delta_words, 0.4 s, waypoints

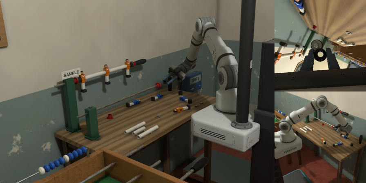R 160 537 1882, -76 37 -53, 65 51 -57, 28. Base. Camera 692, -2 30 95, 100 5 0

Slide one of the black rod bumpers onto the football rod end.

R left 14 down 11 away 8 tipaway 0 close 6
